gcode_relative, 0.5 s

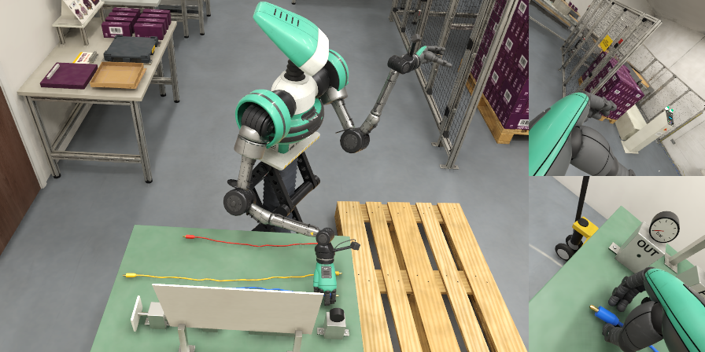R 435 -363 14, 3 5 -100, 58 -81 -3, 24, tips 15 26 124, 23 66 124, 6 65 124, -10 41 66, -22 40 59. L 381 458 576, 82 54 -16, 55 -84 -2, 96, tips 15 12 123, 21 -106 124, 4 -106 125, -13 -107 122, -28 -104 102. Base. Camera 784 -1264 1380, -44 61 -66, 80 60 3

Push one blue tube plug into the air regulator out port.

T1 G91 G1 X0.0 Y-0.1 Z0.3 A0.0 B0.2 C0.0 S19.8
T1 M100 (thumb) -0.1 4.1 -0.2
T1 M100 (index) 0.0 -3.9 0.1
T1 M100 (middle) 0.3 -3.5 0.0
